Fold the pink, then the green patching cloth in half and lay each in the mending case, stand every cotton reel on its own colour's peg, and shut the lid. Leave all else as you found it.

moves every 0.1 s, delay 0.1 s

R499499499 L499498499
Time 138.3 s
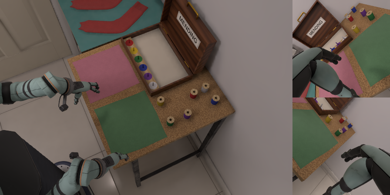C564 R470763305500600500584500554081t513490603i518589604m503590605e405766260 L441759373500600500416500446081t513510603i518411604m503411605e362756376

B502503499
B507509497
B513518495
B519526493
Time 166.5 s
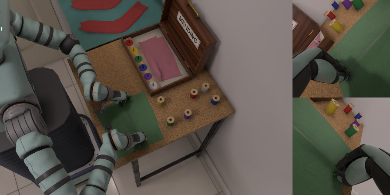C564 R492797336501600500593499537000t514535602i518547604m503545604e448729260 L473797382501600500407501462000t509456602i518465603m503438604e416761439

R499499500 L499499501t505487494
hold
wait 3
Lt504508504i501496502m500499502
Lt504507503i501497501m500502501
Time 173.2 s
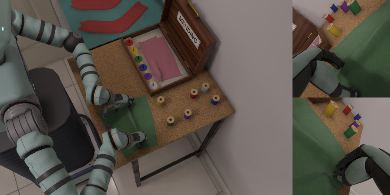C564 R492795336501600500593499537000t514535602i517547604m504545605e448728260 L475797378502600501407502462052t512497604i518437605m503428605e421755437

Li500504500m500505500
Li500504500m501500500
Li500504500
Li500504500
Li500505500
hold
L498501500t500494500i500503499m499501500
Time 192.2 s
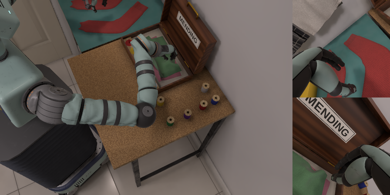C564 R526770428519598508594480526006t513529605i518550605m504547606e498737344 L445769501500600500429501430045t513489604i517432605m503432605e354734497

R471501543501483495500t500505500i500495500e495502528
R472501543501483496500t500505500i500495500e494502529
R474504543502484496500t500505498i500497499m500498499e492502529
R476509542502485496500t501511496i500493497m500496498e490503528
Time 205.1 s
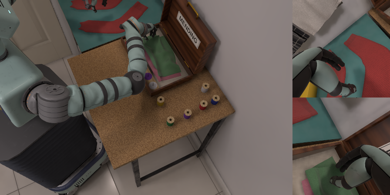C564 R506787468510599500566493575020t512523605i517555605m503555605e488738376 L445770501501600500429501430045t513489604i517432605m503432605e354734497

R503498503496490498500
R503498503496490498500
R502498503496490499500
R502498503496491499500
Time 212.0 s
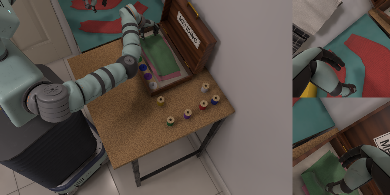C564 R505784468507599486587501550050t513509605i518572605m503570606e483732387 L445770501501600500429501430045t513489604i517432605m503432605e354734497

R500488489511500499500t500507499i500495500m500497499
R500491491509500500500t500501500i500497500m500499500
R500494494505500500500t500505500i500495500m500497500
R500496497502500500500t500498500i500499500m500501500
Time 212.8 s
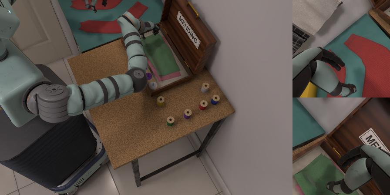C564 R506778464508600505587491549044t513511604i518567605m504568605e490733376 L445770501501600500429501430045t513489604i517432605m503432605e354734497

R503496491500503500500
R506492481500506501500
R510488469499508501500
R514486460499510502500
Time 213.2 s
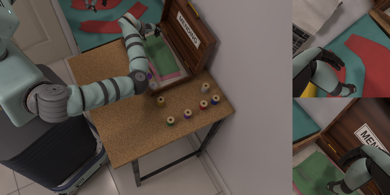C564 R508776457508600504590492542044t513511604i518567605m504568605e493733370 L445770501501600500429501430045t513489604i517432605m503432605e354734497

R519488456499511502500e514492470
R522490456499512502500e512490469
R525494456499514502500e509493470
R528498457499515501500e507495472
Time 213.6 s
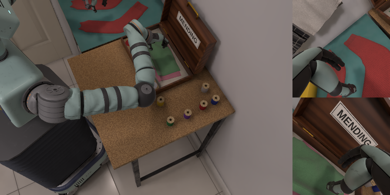C564 R517772438505600502597495524044t513511604i518567605m504568605e499730356 L445769501501600500429501430045t513489604i517432605m503432605e354733497

R530501458499515501500
R531502459499514501500
R531503460500514501500
R531503460500514501500
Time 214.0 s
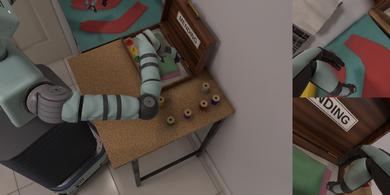C564 R531774420503600501600497503044t513511604i518567605m504568605e500728343 L445770501501600500429501430045t513489604i517432605m503432605e354734497

R531503460499513501500
R530503461500513500500
R531503461500514500500
R531503460500514501500
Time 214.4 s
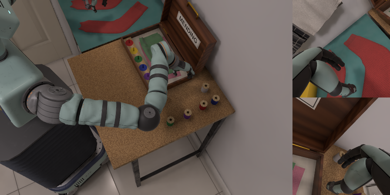C564 R545776402502600500598498482044t513511604i518567605m504568605e500726333 L445769500501600500429501430045t513489604i517432605m503432605e354734497

R530504460500513501500
R530503461499513500500
R529503463499513500500
R526502467500511500500
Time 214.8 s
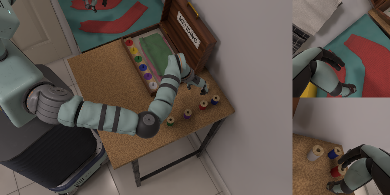C564 R558778385500600500593499463044t513511604i518567605m504568605e500725328 L445769500501600500429501430045t513489604i517432605m503432605e354734497

R519501475500508500500e500498498
R512500483500506500500e501497501
R505499491
hold
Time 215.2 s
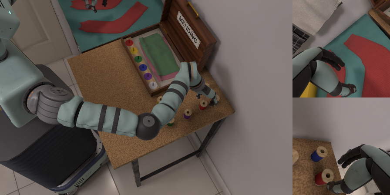C564 R565779377500600500589500454044t513511604i518567605m504568605e500724327 L445770500500600500429501430045t513489604i517432605m503432605e354734497

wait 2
R499498500
hold
R499502501
R499510503
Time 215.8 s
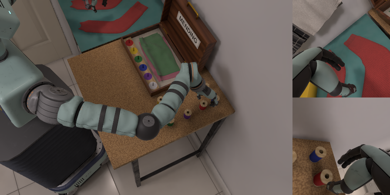C564 R565779377500600500589500454044t513511604i518567605m504568605e500724327 L445769500500600500429501430045t513489604i517432605m503432605e354734497

R499516503
R499519501
R498519500t500506500i500494500m500494500
R498516500t500511500i500489500m500489500
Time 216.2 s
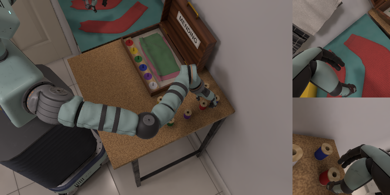C564 R565787378500600500589500454044t513511604i518567605m504568605e499728329 L445770500500600500429501430045t513489604i517432605m503432605e354734497

R499510500t500506500i500493500m500493500
Rt500506499m500499499
Rt500499500i500498500m500498500
R498498500t500501500m500498500
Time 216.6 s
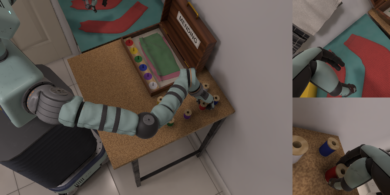C564 R565791378500600500589500454028t513519604i518559605m504560605e499730330 L445769500500600500429501430045t513489604i517432605m503432605e354734497

Rt500507499i500493499m500496500
Rm500497499
Rt501510498i500494498m500497499
Rt501510498
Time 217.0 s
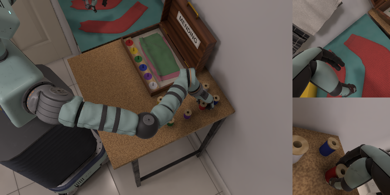C564 R565792378500600500589500454026t513519604i518557605m503558605e499730330 L445769500500600500429501430045t513489604i517432605m503432605e354734497

R499493499t501512497i499493498m500495499
R499483499
R498470501i499492498
R495458503
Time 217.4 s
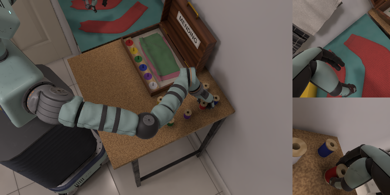C564 R565787378500600500589500454024t513520604i517557605m503558605e500727328 L445769500500600500429501430045t513489604i517432605m503432605e354734497

R487461511500496500500t501512497m500495498
R475477524500489500500t501514497i500491498m500494498
R466490534500484500500t501515496i500490497
R462496537500483500500
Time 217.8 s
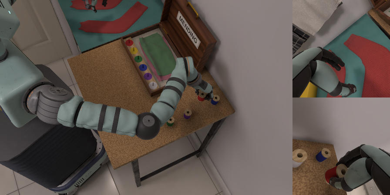C564 R560775383501600500592499462024t513520604i517556605m503558605e500723327 L445769500500600500429501430045t513489604i517432605m503432605e354734497

R461499537500483501500
R461499538500483501500e501504514
R461499538500483500500e501504517
R461499537500483500500
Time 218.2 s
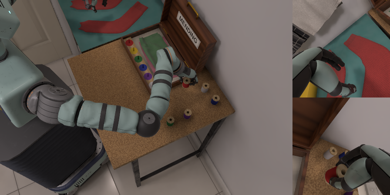C564 R541774402501600500599499490024t513520604i518556605m503557605e500725332 L445769500500600500429501430045t513489604i517432605m503432605e354734497

R462499537500483501500
R462499537500483501500
R461499537501483501500
R462498537501484500500
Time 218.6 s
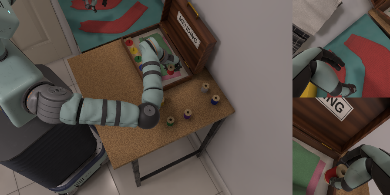C564 R527775417500600499599500513024t513520604i518556605m503557605e500727339 L445769500500600500429501430045t513489604i517432605m503432605e354734496

R462498537500484500500
R461499537500483501500
R461499537501483500500
R462499536501483500500
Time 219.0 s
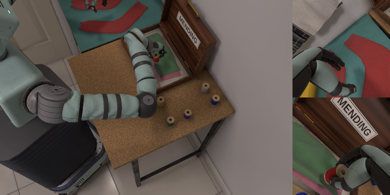C564 R511775434500600499593500537024t513520604i518556605m503557605e499731350 L445769501500600500429501430045t513489604i517432605m503432605e354734497

R462498536500483500500
R462498537500483500500
R463499536501483501500e489501531
R466499533501485501500
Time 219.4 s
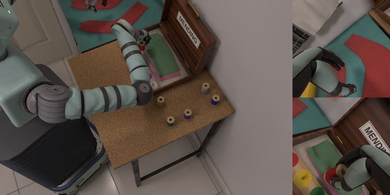C564 R494775451501600499580500560024t513520604i518556605m503557605e495734364 L445769501500600500429501430045t513489604i517432605m503432605e354734497

R471498527501487500500
R478498520501490500500
R487498511501494500500
R495498504
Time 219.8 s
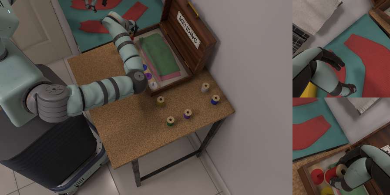C564 R481775464500600500566500575024t513520604i518556605m503557605e490734375 L445770501501600500429501430045t513489604i517432605m503432605e354734497

hold
hold
hold
hold
R499505500
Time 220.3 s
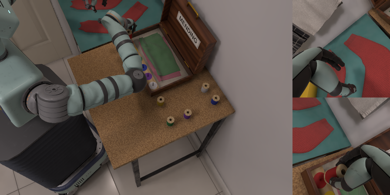C564 R480775465500600500565500576024t513520604i518556605m503557605e490734376 L445770501501600500429501430045t513489604i517432605m503432605e354734497

R499512500
R500515500
R499515499t500512497i500493498m501495498
R499514499t500504499i500498499m500498499
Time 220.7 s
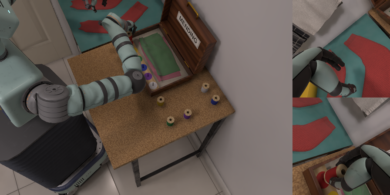C564 R481780465500600500565500576024t513520604i518556605m503557605e489737376 L445770501501600500429501430045t513489604i517432605m503432605e354734497

R500513499t500499500i500501500m500501500
R500508498500500500500t500499500i500501500
Rt500498500i500502500m500502500
Rt500498500i500502500m500503500
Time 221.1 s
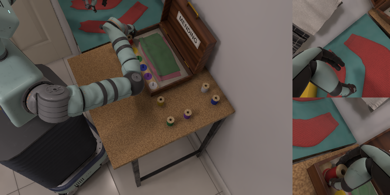C564 R480786465500600500565500576027t513518604i518557605m503559605e488740375 L445770501501600500429501430045t513489604i517432605m503432605e354734497

R500497499t500494500i500507500m500507500
R500488499t500493500i500508500m500508500
R500479497i500507500
R504475487500502500500t500497500i500504500
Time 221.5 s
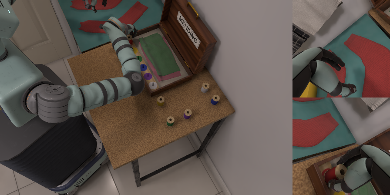C564 R481783465500600500565500576040t512513604i518564605m503566605e489738375 L445770501501600500429501430045t513489604i517432605m503432605e354734497

R510476475500503500500
R516486463500504500500
R520496454499506501500e517494461
R522500451499506501500e516494457
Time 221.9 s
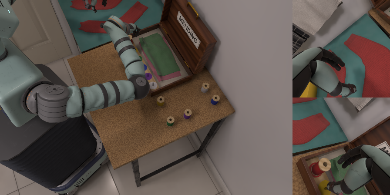C564 R485775456501600501568499573044t512511604i518567605m503568605e493735367 L445770501501600500429501430045t513489604i517432605m503432605e354734497

R522502451500506500500e513495455
R522502451500506500500
R522501451499506500500
R521501451499506500500
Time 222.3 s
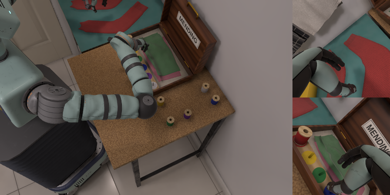C564 R495776432500600501575499566044t512511604i518567605m503568605e500732341 L445770501501600500429501430045t513489604i517432605m503432605e354734497

R521502451499507501500
R521502451499507501500
R521501452499506500500
R521501452500506500500
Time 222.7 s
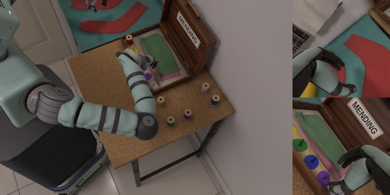C564 R503777413499600500581500559044t512511604i518567605m503568605e499727325 L445769500501600500429501430045t513489604i517432605m503432605e354734497

R521501452500506500500
R520500454499506500500
R518500459499505500500
R513500469499504500500
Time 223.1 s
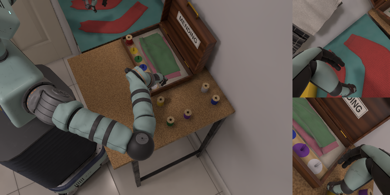C564 R514778390499600500586501551044t512511604i518567605m503568605e493713304 L445769500501600500429501430045t513489604i517432605m503432605e354734497

R508499480
R504499490500501499500
hold
hold
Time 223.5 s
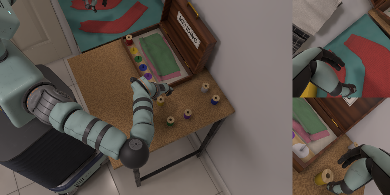C564 R517779382500600500587500549044t512511604i518567605m503568605e491709300 L445769500500600500429501430045t513489604i517432605m503432605e354734497

hold
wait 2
R498499500
hold
hold
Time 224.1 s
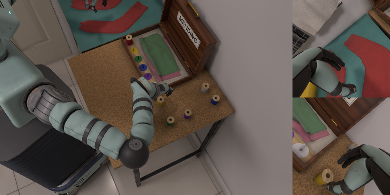C564 R517779382500600500587500548044t512511604i518567605m503568605e491709301 L445769500500600500429501430045t513489604i517432605m503432605e354734497

R499498500
hold
R499499500
R499506501
R500514501
R500519501
R499521500t500504500i500498500m500497500
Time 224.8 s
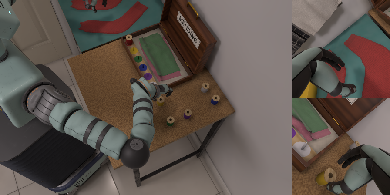C564 R517782383500600500587500549044t512511604i518567605m503568605e491712301 L445769500501600500429501430045t513489604i517432605m503432605e354734497

R499518500t500509500i500492500m500492500
R499513500t500512500i500488500m500488500
R499507499t500503500i500499500m501500500
Rt501508499i499496500m501499500
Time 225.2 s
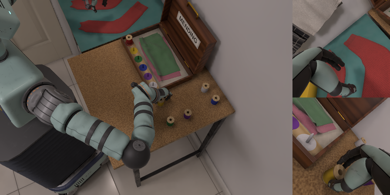C564 R517791383500600500587500548028t512519604i518559605m503559605e491719302 L445769500500600500429501430045t513489604i517432605m503432605e354734497

Rt502513497i499493498m501498499
Rt502516496i499489498m500494498
hold
Rt501514496i500489497
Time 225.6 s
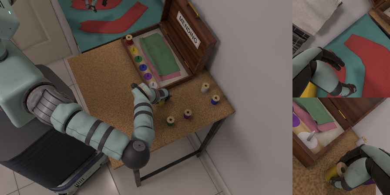C564 R517792383500600500587500548025t513522604i517560605m504560605e491719302 L445769500500600500429501430045t513489604i517432605m503432605e354734497

Rm500496499
R499496500
R498488500
R498477500
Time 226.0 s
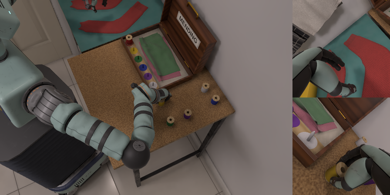C564 R517791383500600500587500548025t512522604i518559605m503559605e491719302 L445769500500600500429501430045t513489604i517432605m503432605e354734497

R497464503
R495458509
R487469525500497501500e508498516
R480485540500494501500e514519530
